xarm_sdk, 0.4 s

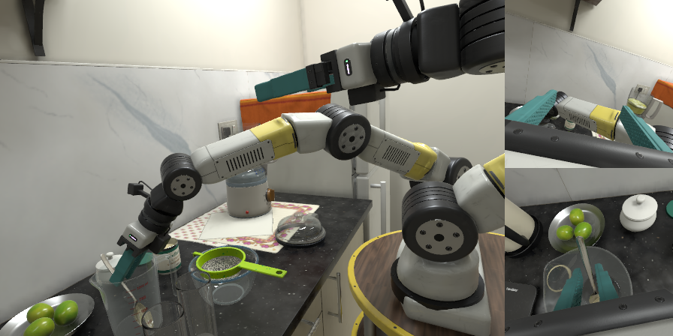R 645 475 122, 55 28 -79, 32 -94 -11, 23. L 273 364 471, 96 -24 -12, -24 -97 6, 110. Camera 63 815 459, 54 -82 -22, -84 -53 -10
right.set_servo_cartesian([644.9, 475.4, 122.1, -171.8, -37.2, 13.9])
right.set_gripper_position(180)
left.set_servo_cartesian([273.1, 364.2, 471.3, 154.2, -82.5, 12.0])
left.set_gripper_position(850)

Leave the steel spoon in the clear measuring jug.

right.set_servo_cartesian([643.8, 474.2, 124.1, -171.7, -37.3, 13.9])
right.set_gripper_position(201)
left.set_servo_cartesian([273.0, 364.3, 471.3, 154.5, -82.6, 11.7])
